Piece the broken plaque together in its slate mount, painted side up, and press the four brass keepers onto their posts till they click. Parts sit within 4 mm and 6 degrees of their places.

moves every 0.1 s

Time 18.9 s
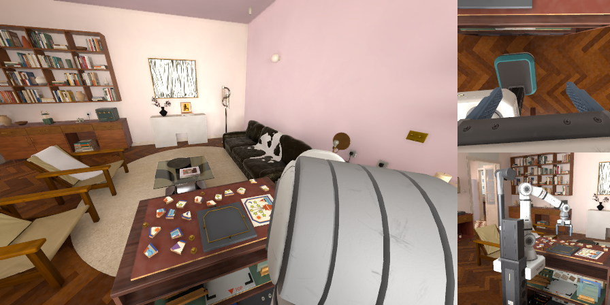C524 R555622347501600501592499538110e522525269 E478524

hold
B500500498
B500500493
B500500485
B500500474
B500500463
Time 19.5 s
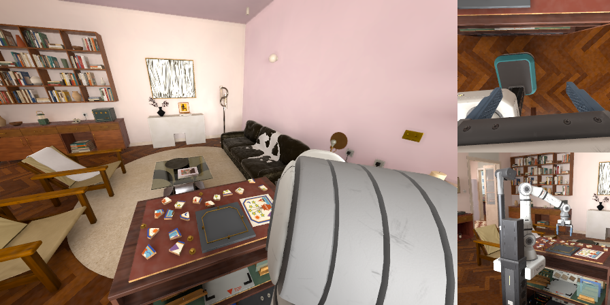C524 R555622347501600501593499538110e522525269 E478524

R501500500 B500500453
B500500444
B500500435
B500500426
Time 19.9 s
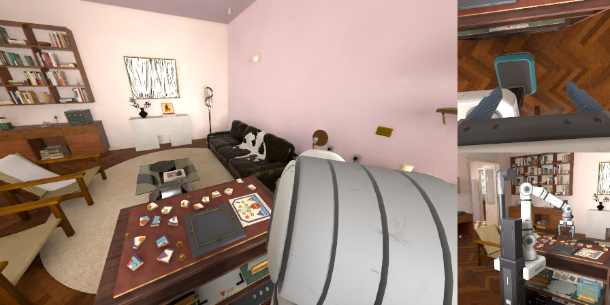C524 R555622347501600501593499538110e522525269 E478524

R500500499 B500500417
B500500409
B500500401
B501500394
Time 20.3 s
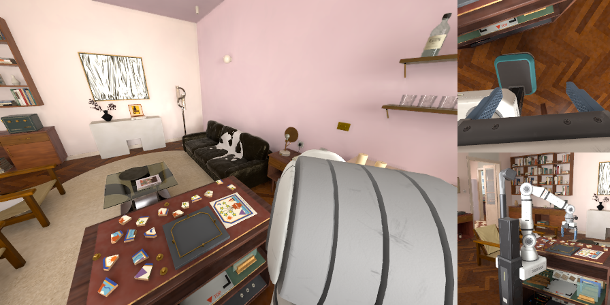C523 R556622347501600501593499538110e522525269 E478524

B500501388
R501500500500501500500 B499501384
B501499381
R502501502 B501500382
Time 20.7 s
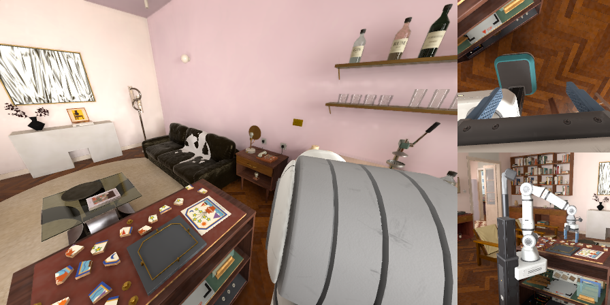C523 R556622347501600501593499537110e522525269 E478524

B499503383
B500501382
B502498384
R503503506 B499503388
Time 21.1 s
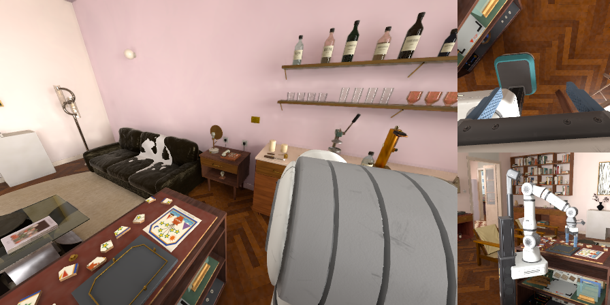C524 R555623346500600500593500537110e520525266 E478524

B499503388
B501498394
B499501397
B497504401
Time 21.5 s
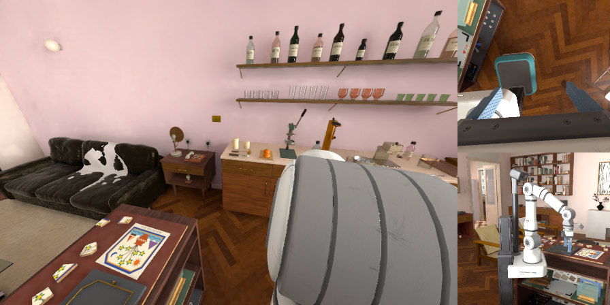C524 R555623346500600500593500537110e521525267 E478524

B501498411
B502499412
B500503420
B501501424
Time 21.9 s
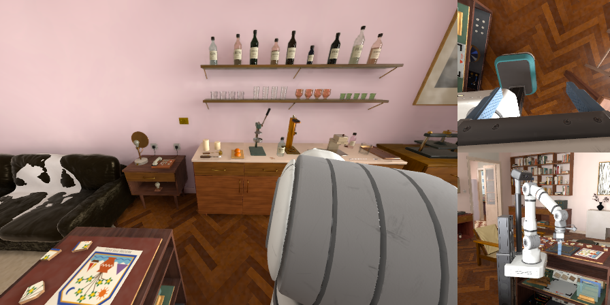C524 R556622347500600501593499537110e522525269 E478524

R500500501 B503499429
B500502437
R497498496 B500501443
B501500452
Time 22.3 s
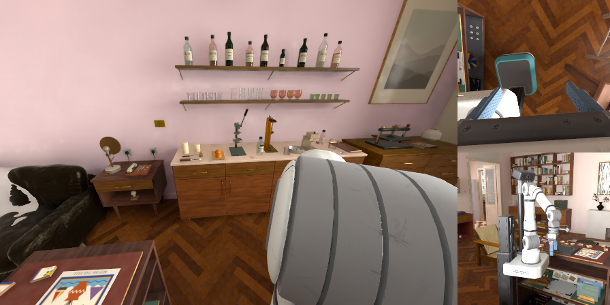C523 R556622347501600501593499537110e522525270 E478524

B500500459
R499500499500499500500 B500501469
B500500479
B502500486
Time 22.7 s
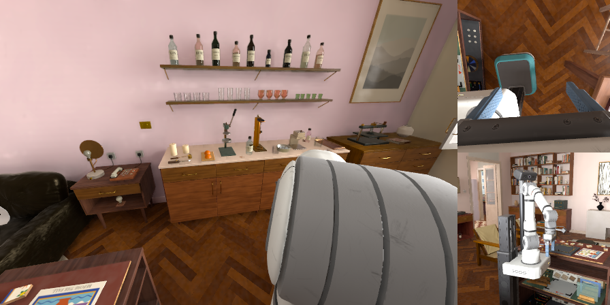C524 R555622346500600501593499538110e522525269 E478524

R499500501 B508500491
B516500493
B524500494
B531500494
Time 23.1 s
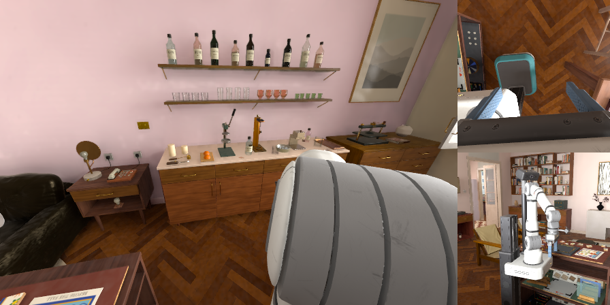C524 R555622346500600501593499538110e522525268 E478524

B538500494
R500500501 B543500493
B548500493
B551499493
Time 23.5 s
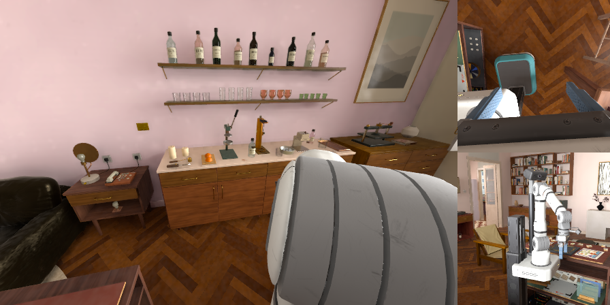C524 R555622347500600501593499538110e522525269 E478524

B554499493
B555499493
B555498493
B553498493
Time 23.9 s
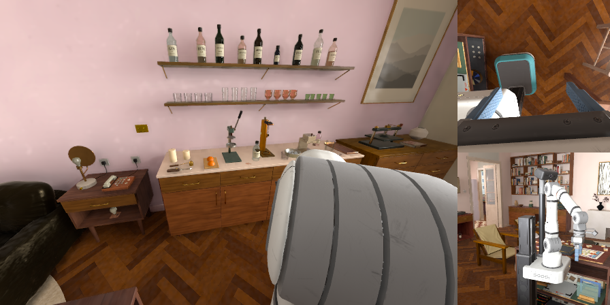C524 R555622347501600501593499538110e522525268 E478524

B550498494
B546498495
B542498496
B536497498
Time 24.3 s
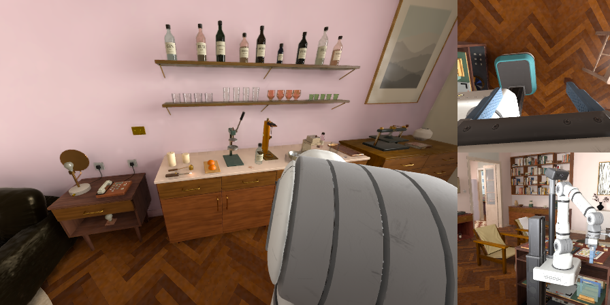C524 R555622346501600501593499538110e522525268 E478524

B528497500
B520497503
B512497505
hold
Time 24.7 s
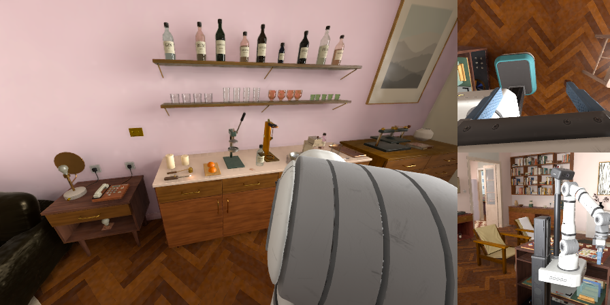C524 R555622346501600501593499538110e522525268 E478524

B501497510
B500497517
B500497526
B500497536
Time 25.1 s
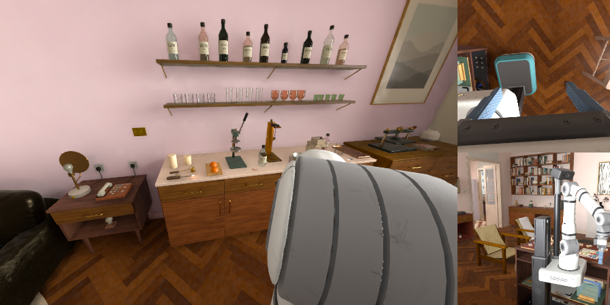C524 R555622347500600501593499538110e522525269 E478524

R499500500 B500497546
B500497556
B500497566
B499497576
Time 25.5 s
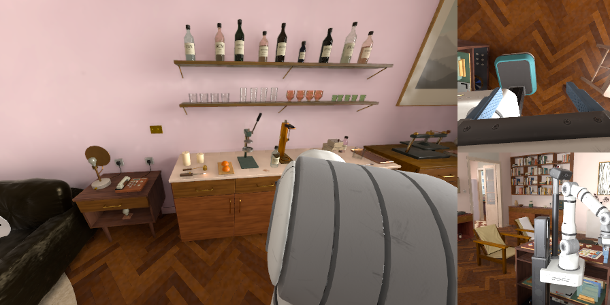C524 R555622347501600501593499538110e522525268 E478524

R500500500 B500497586
B500497594
B500497599
B499496606
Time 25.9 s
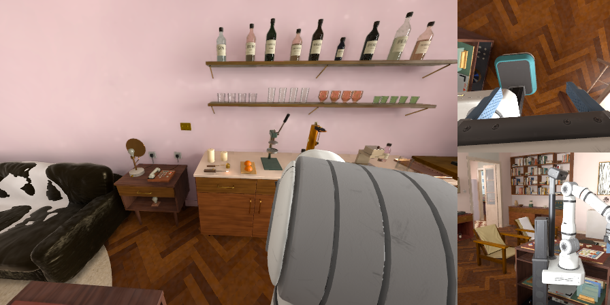C524 R555622347501600501593499538110e522525268 E478524

R500500499500499500500 B500497610
B501498615
R498500501 B500496619
B500497622
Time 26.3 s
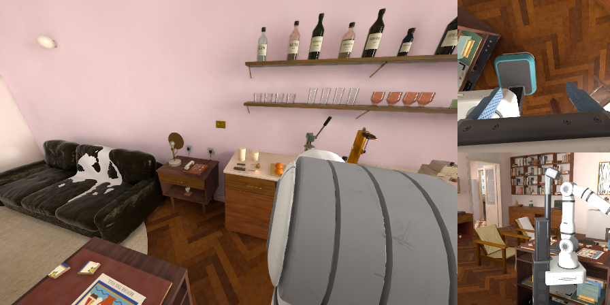C524 R555622347501600501592499539110e522525268 E478524

B503499624
B500495622
B498494616
B501500604
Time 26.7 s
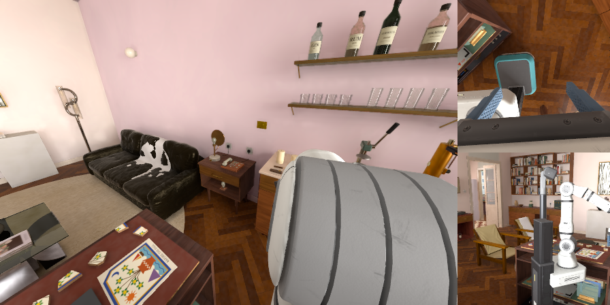C523 R554623347500600501592500539110e519525269 E478524

B502499603
B500495598
B502499594
B503500592
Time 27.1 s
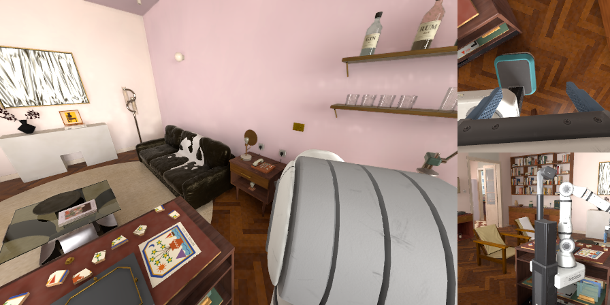C523 R554622347500600501592500539110e520525269 E478524

R496500501 B501496585
B502497578
B504500571
B502497563
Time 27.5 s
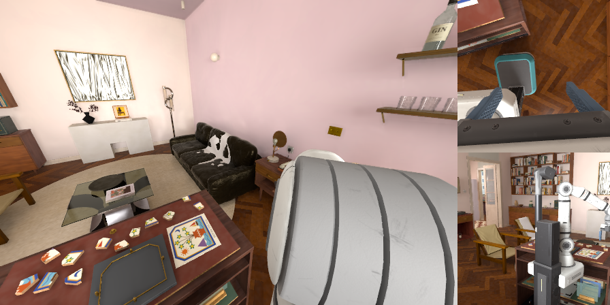C524 R555622347501600501592499539110e524525268 E478524

B502497558
B502499549
B501497540
R502500499500501500500 B500497530
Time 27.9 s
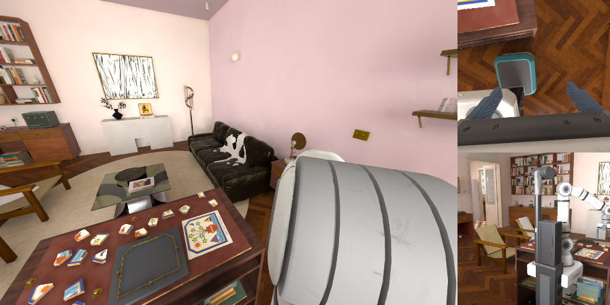C524 R555622347501600501592499539110e523525268 E478524

R504500499 B501498519
hold
hold
hold
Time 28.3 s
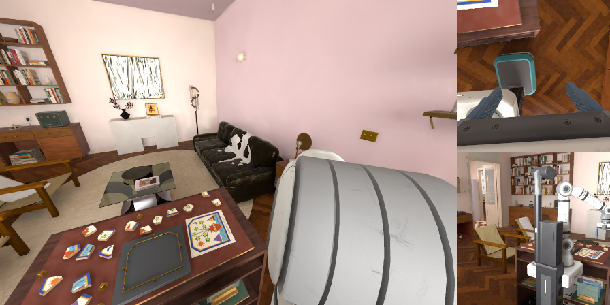C524 R555622347501600501593499538110e522525268 E478524

hold
hold
hold
hold
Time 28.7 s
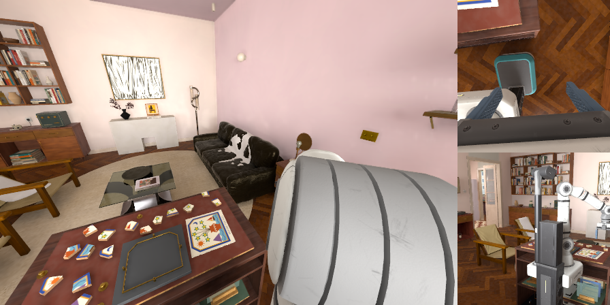C524 R555622347501600501593499538110e522525269 E478524

hold
hold
B500500500
B505500501
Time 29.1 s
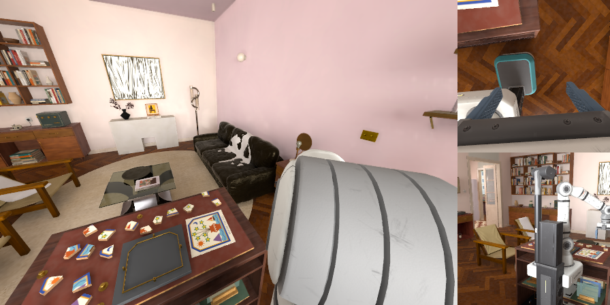C524 R555622347501600501593499538110e522525269 E478524

B516500504
B528500508
B537501513
B541501518
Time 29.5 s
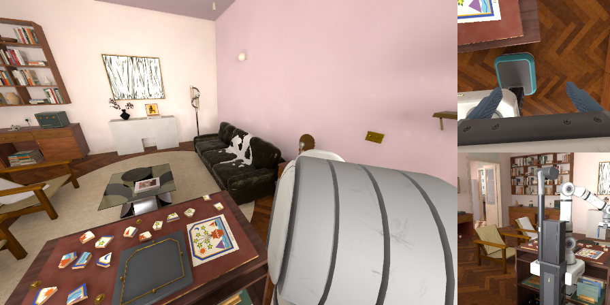C524 R555622347501600501593499538110e523525267 E478524

B540502523
B535502523
B526502521
B514502516
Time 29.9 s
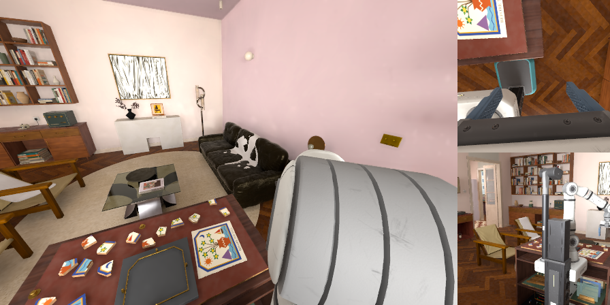C524 R555623346501600500593499538110e522525267 E478524

hold
hold
hold
hold
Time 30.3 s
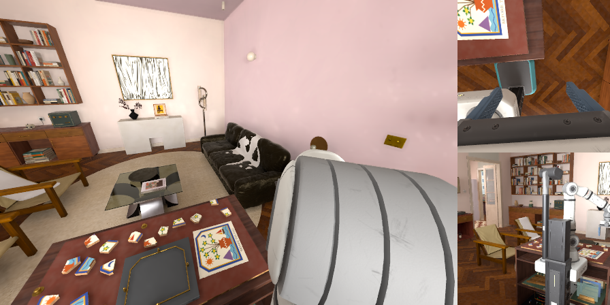C524 R555622347501600501593499538110e522525269 E478524

hold
hold
B500500500 E501500
E515500
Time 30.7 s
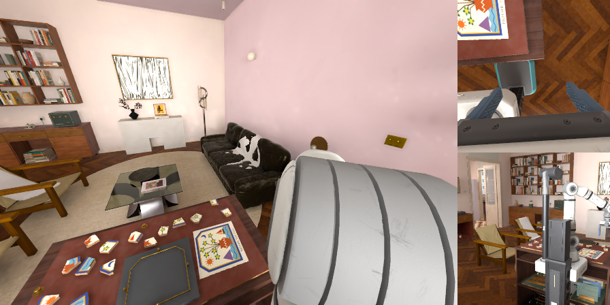C524 R555622347501600501593499538110e522525269 E478524

E542500
E572500
E589500
E585500
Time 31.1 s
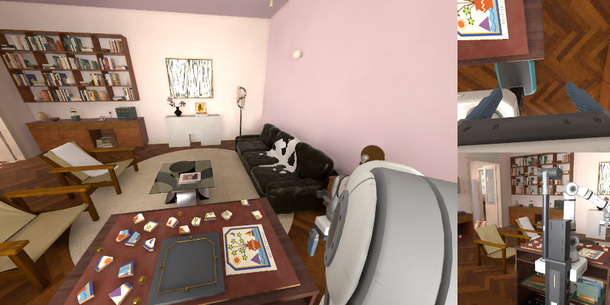C524 R587622327501600500599499511110e533525261 E494524

E560500
hold
hold
hold
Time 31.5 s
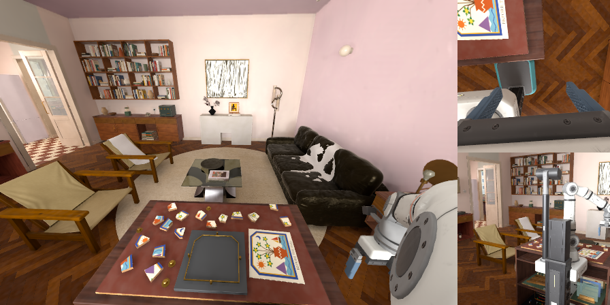C524 R601622312501600500600499495110e538525256 E503524

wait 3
E500501
E500516
E500544
E500575
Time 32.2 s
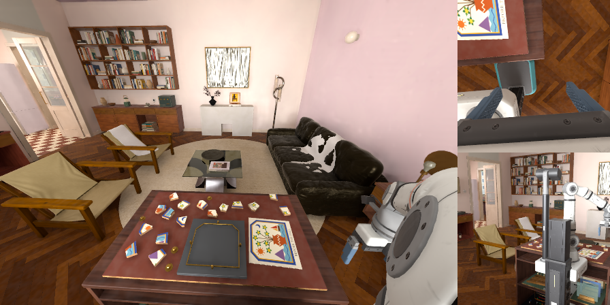C529 R601620312501600500600499495110e538523256 E503529

E500595
E500593
E500570
hold
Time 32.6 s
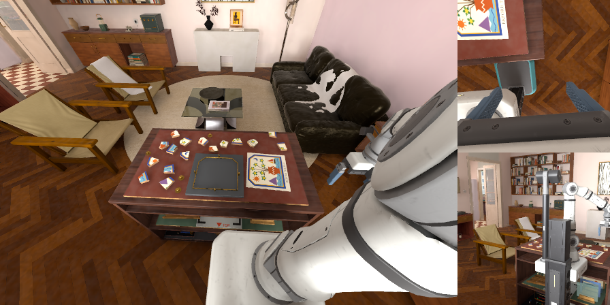C549 R601612315501600500600499495110e538515259 E503549

hold
hold
hold
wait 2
R500500501500500500460
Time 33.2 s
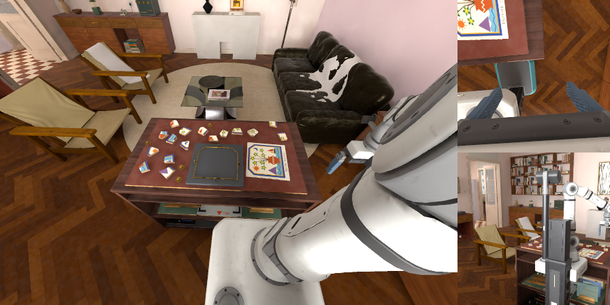C552 R601612316501600500600499495110e538514260 E503552

R498503507500500500460
R497507517500500500460
R495512530500499500460
R493516541500499500462
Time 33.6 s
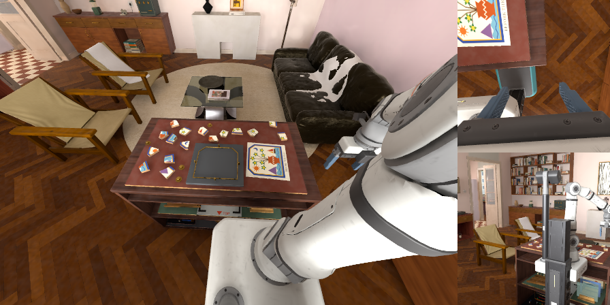C552 R600615325501600500600499495082e542514263 E503552

R491519549
R490521552
R489521554
R489521554501499500500
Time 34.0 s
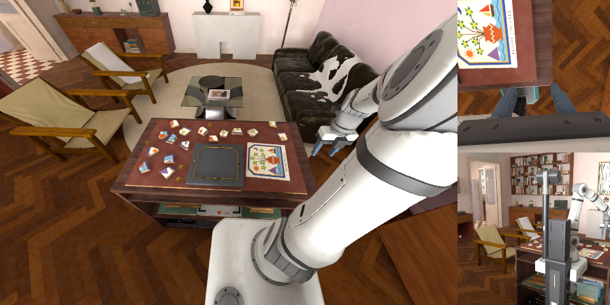C552 R595624347501600500600499496057e551516278 E503552

R490521554
R490521554501499500500
R490521554
R490521554
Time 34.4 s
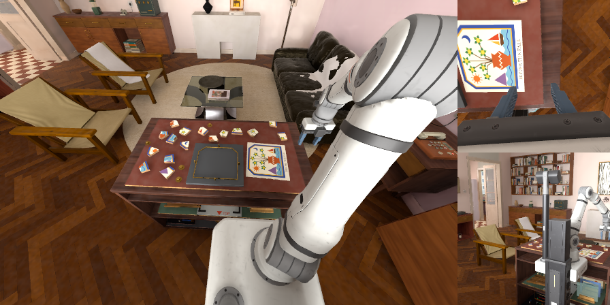C552 R591633369501600500600499497057e557522297 E503552

R490521553500499500500
R490521553
R490521554501499500500
R491521554
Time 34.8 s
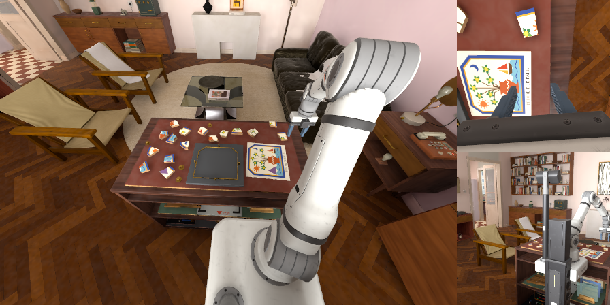C552 R587641391501600500600499498057e560531315 E503552

R491521554501499501500
R490521554
R490521554501499500500
R490521553
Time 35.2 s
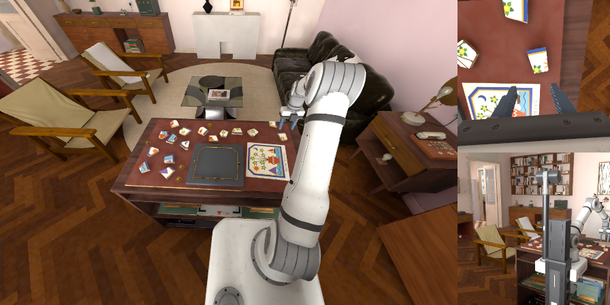C552 R583650414500600500600500500057e561546333 E503552

R490521553
R491521553
R491520551501499500500
R491518547
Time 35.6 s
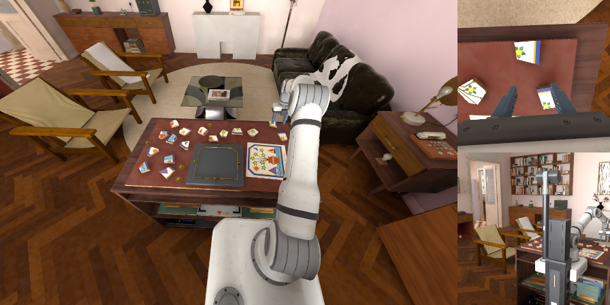C552 R579659435500600500600500500057e560566348 E503552

R493513536
R496509524
R499504511
hold
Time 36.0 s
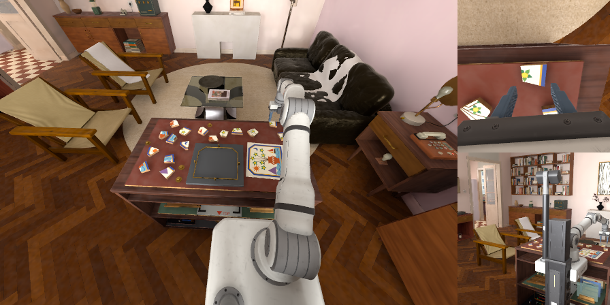C552 R577662444500600501600500501057e559582355 E503552

hold
hold
hold
R501504502
R502509503
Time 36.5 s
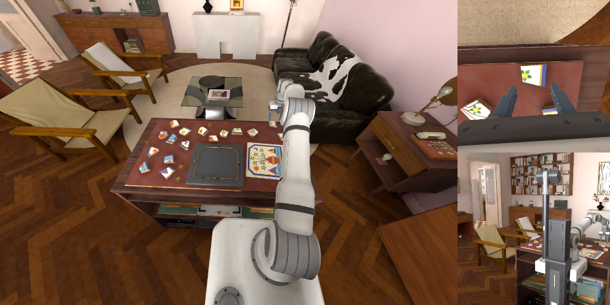C552 R577663444500600501600500500057e559582355 E503552

R502515503
R501517502500499500500
R500516501
R500514500
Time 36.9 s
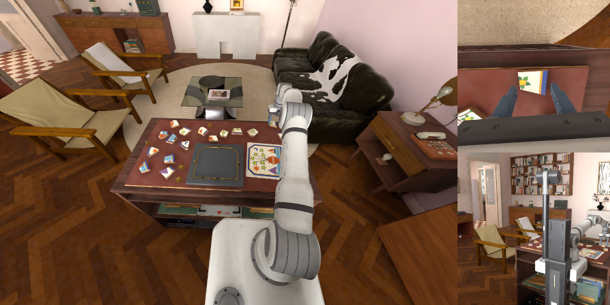C552 R578669445500600501600500501057e559587357 E503552

R500510500
R500506499
R500502500
hold
